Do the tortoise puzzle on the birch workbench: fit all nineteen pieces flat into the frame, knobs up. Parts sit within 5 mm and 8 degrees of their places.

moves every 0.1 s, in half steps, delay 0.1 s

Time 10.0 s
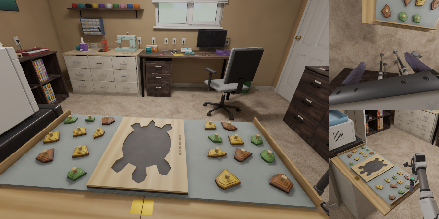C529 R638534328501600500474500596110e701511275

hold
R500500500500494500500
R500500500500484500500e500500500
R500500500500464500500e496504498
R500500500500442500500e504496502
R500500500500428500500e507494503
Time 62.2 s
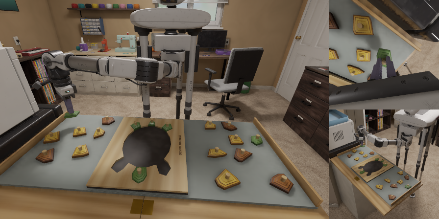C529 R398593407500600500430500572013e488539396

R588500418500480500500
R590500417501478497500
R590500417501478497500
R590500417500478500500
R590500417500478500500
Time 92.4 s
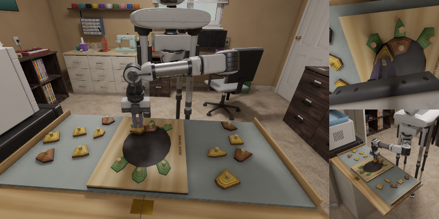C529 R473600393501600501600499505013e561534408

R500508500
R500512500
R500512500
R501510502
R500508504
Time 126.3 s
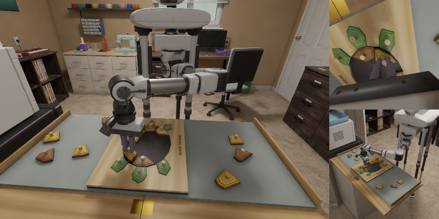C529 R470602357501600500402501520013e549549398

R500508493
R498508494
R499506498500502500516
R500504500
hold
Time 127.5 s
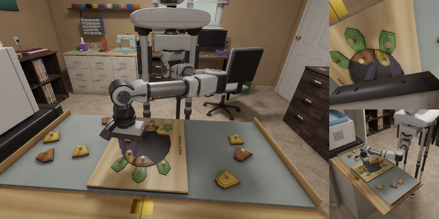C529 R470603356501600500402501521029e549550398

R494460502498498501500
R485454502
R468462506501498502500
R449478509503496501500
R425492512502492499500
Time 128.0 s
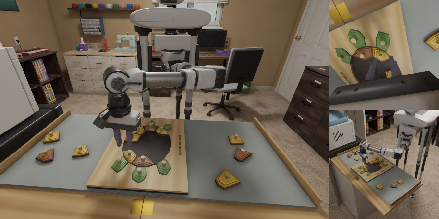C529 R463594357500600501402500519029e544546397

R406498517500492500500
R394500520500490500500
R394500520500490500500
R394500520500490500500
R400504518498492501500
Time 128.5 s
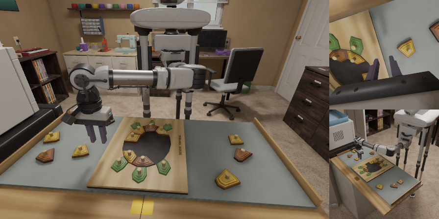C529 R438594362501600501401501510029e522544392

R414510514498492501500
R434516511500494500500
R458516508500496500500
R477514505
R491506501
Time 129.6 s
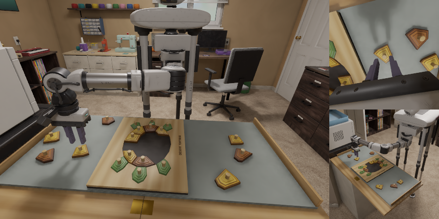C529 R422600365501600500400501506029e508546391

R500532500
R500530500
R500522500
R500512500
hold
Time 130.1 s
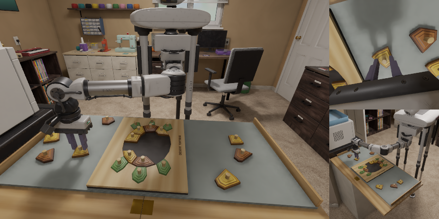C529 R422606365501600500400501506029e508549391

hold
R500500500500500500471
hold
hold
hold
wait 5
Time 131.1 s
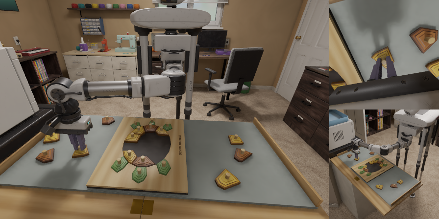C529 R422606365501600500400501506013e508549391

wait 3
R500488500
R500476500
R506454498500498500500
R516442499500496500500
R537446495500492500500
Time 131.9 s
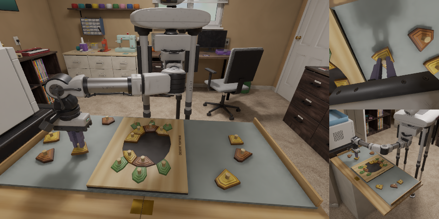C529 R423599364501600500400501505012e509545391

R560460493500486500500
R588480489500480500500
R610492487500474500500
R622500487502472499500e610506516
R625500485502472499500
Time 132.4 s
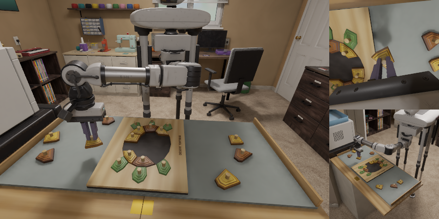C529 R443592362500600500401500489012e531543393

R625502485502472499500
R625500485500470500500
R626500486500470500500
R622500487500472500500
R608500488502476499500
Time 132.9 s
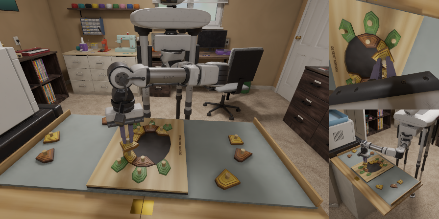C529 R475592358500600500407500464012e556543403

R590502488502480499500
R561506492500486500500
R537512495500492500500
R518524498500496500500
R506534498
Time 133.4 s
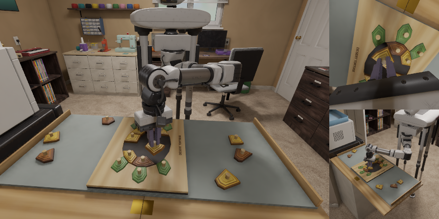C529 R493594356500600501413500451012e566545409

R502534499
R500524500
hold
hold
R500500500
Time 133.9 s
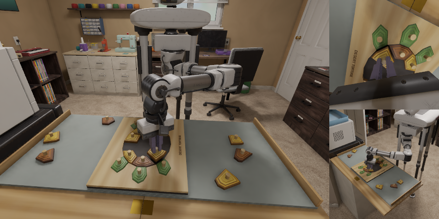C529 R493600356500600500413500451012e567547409

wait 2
R500504500
R500508500
R500512500
R499512498
R501510497
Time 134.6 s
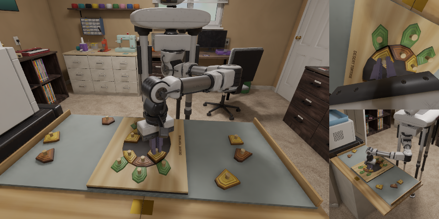C529 R493602356500600501413500451012e567548409

R501508494
R502506496
R501506497500500500517
hold
hold
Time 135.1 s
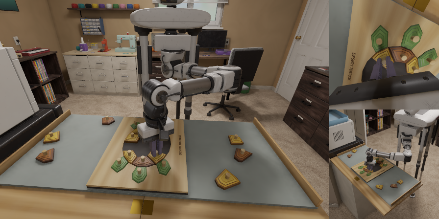C529 R493604356500600501413500451012e566549408

hold
hold
hold
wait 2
R498490501
R501478502
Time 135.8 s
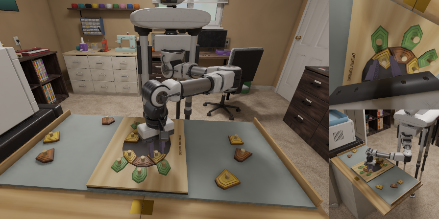C529 R493603355500600501413500451029e566549408

R506460498
R517452494
R538462485
R562480475500498500500
R591492464
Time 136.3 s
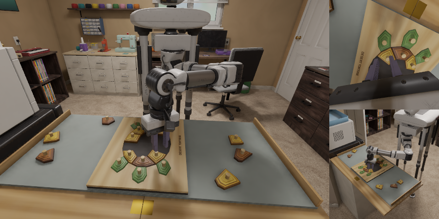C529 R500595352500600500413500451029e569545411

R611498455
R624500452500498500500
R627502450
R625502451499498498500
R619504453499498498500
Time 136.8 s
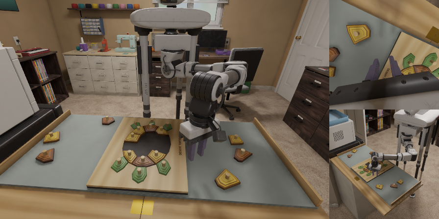C529 R531594340499600501414500449029e577546418

R600510460
R580516469500498500500
R551516480
R529512489
R510506496
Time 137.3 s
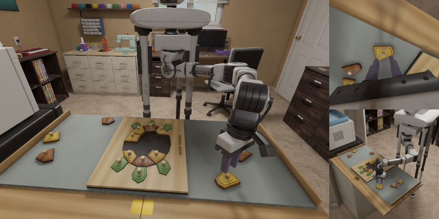C529 R549598333499600501414500448029e577548418

hold
hold
R500500500
R500502500
R499510498
R499518498
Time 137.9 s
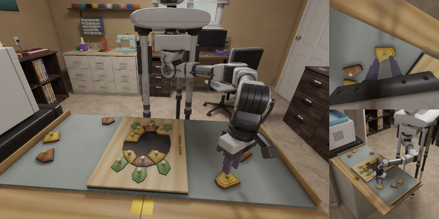C529 R549598333500600500414500448029e578548418

R499528498502500499500
R500532500
R498530501
R500522500
R500512500
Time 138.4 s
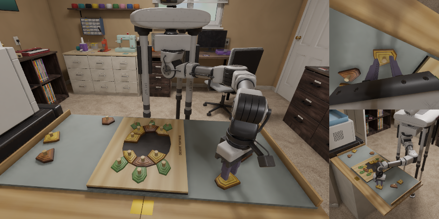C529 R549605333500600501414501448029e578551418

hold
R500500500
R500498500500500500471
hold
hold
hold
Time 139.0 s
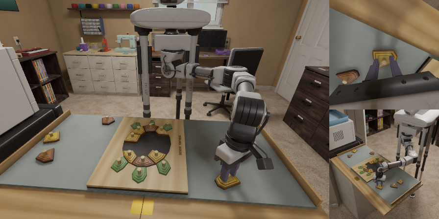C529 R549606333500600501414501448017e578552418

hold
hold
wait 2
R500490500
R500476500
R495454503500502500500
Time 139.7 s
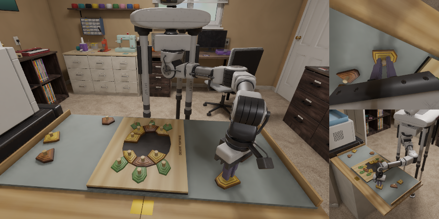C529 R549604333500600501414501448013e578551418

R485442510500506500500
R466446521500514500500
R447460536500524500500
R422480552500536500500e509498511
R405492563500542500500
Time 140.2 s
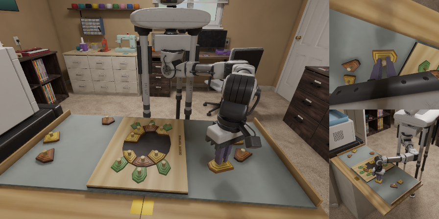C529 R538593340500600501407500463013e578545420

R393500570500546500500
R390500572501548502500
R388500573503550501500
R391502571503548501500
R402502562501544502500
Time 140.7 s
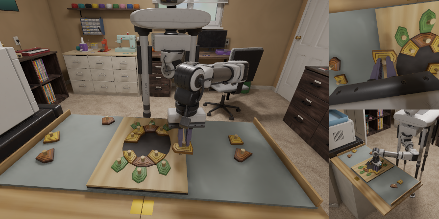C529 R511592358501600501400501504013e577546418

R419502551501536502500
R443504536501524502500
R465512523500514500500
R485526510500508500500
R495536503
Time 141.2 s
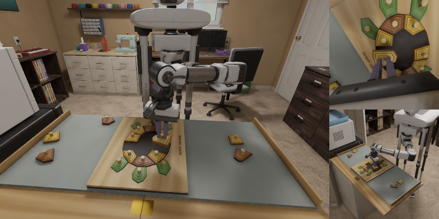C529 R498595367501600501403500525013e573547414

R500532500
R502522499
hold
R500504500
hold
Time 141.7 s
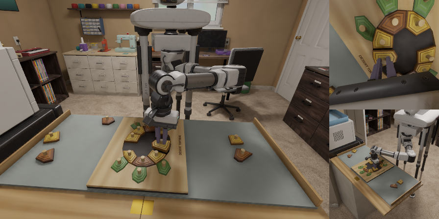C529 R498600367500600501403500525013e574549414

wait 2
R500504500
R500508500
R500512500
R502512499
R502510499
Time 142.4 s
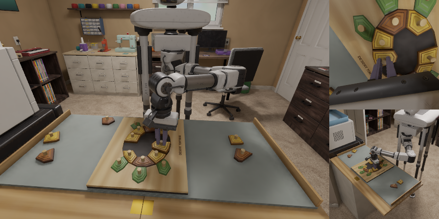C529 R498602367500600501403500525013e574550414

R501508497
R501506497
R502506499500500500516
hold
R500502500
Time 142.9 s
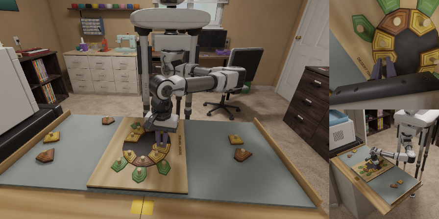C529 R498604367500600501403500525017e574551414

hold
hold
hold
R500488500
R500476500
R506460501500496500500
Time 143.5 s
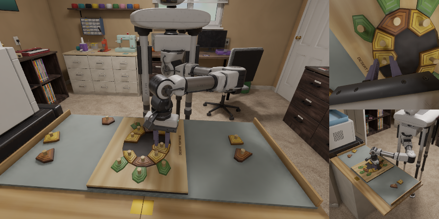C529 R498602367500600501403500525029e574550414

R517454504500488500500
R536462508500472500500
R557478511500456500500
R583490516500436500500
R604496519500422500500
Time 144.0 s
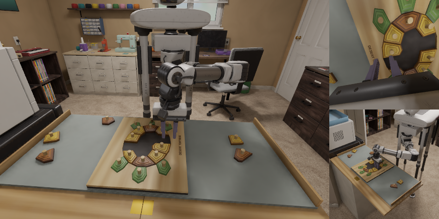C529 R509594369500600501400500495029e581546422

R615500521500412500500
R618500522500408500500
R619500524500408500500
R621500523502408499500
R621500523502408499500
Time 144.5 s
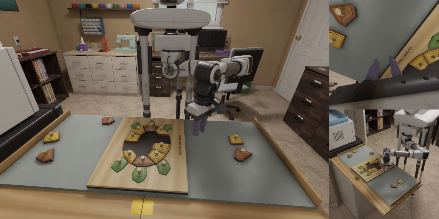C529 R539594374500600501435500424029e595544445

R618500522500408500500
R617502523500410500500
R613504521500416500500
R594510518500428500500
R575514514499444498500
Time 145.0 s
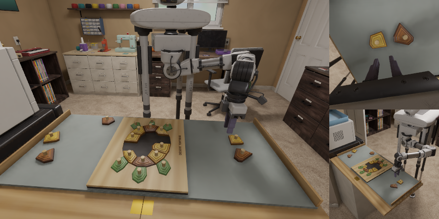C529 R568595380499600501505501400029e600542464

R546516509501464497500
R527514504502480499500
R510508501500492500500
hold
hold
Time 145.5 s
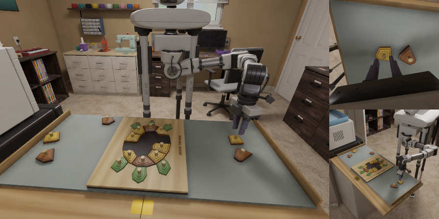C529 R575598381500600501523501403029e601543467

R497508499
R499520498
R500530500
R500534500e503524498
R500530500
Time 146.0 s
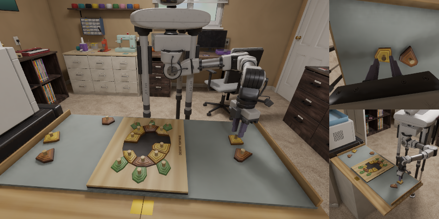C529 R575603381500600501523501403029e601546467

R500522500
hold
hold
hold
R502500499500500500471
hold
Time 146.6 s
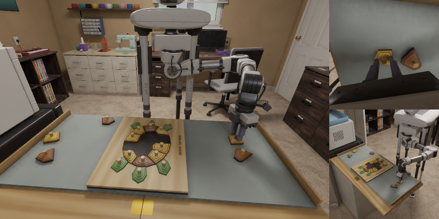C529 R575606381500600501523501403029e602548467

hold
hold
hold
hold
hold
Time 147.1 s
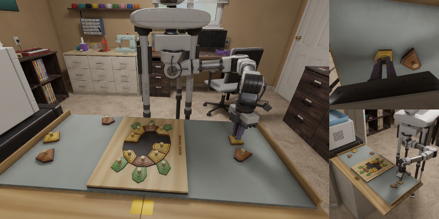C529 R575606381500600501523501403012e602548467

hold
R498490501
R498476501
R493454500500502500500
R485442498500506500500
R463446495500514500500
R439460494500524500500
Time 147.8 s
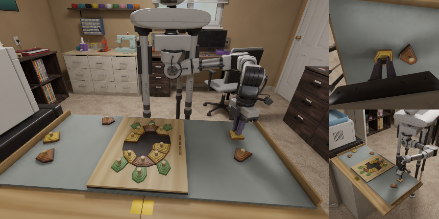C529 R573596381500600500520500402013e601543465

R414480491500536500500
R393494488500544500500
R382500485500548500500
R377500486500550500500
R375500487500552500500
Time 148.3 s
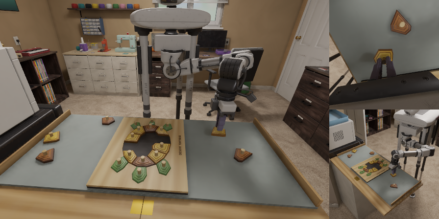C529 R548592378500600500485501401012e596541451

R375500487501552502500
R375500487501550502500
R375500487501550502500
R375500487500550500500
R377500486498552501500
